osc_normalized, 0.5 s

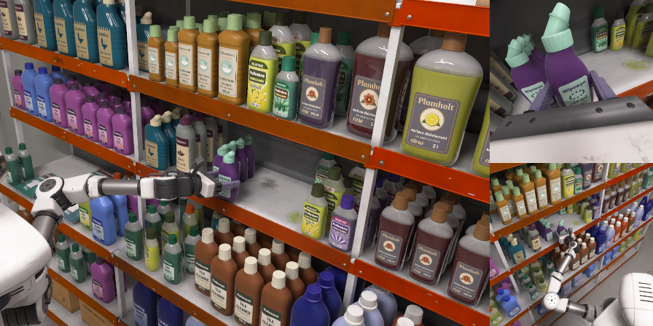R 869 -134 1148, 96 -25 -15, -25 -97 -1, 68. Base. Camera -140 -950 1829, 72 54 -43, 62 -79 4

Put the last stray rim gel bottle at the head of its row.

[-0.019, 0.105, 0.001, 0.000, 0.000, 0.021, -0.18, 0.000, 0.000, 0.000]
